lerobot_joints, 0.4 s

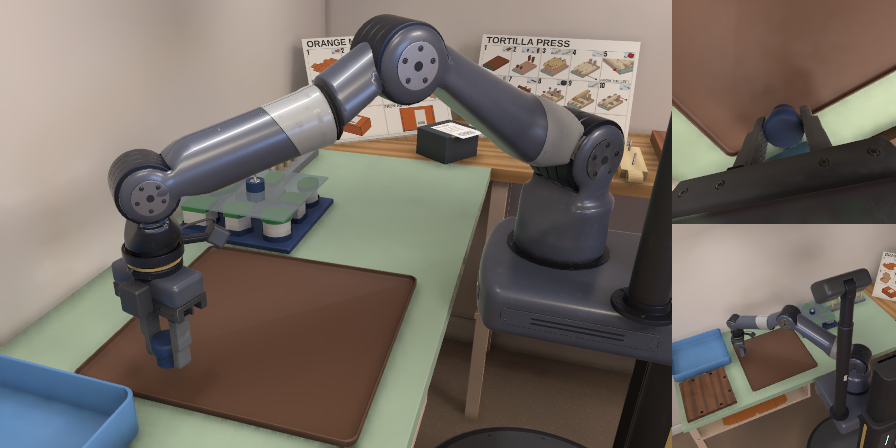R joints -45 68 36 0 75 -31, 519 457 59, 0 0 -100, -97 24 0, 40. Torso joints 527. Base. Camera 112 972 537, 30 -85 -44, -94 -33 0
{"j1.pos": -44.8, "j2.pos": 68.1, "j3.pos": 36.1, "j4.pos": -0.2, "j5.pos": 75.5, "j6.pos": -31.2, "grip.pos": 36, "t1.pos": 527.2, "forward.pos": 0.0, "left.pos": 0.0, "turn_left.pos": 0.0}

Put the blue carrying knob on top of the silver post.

{"j1.pos": -41.5, "j2.pos": 59.4, "j3.pos": 40.4, "j4.pos": -0.1, "j5.pos": 79.9, "j6.pos": -49.3, "grip.pos": 24, "t1.pos": 527.1, "forward.pos": 0.0, "left.pos": 0.0, "turn_left.pos": 0.0}
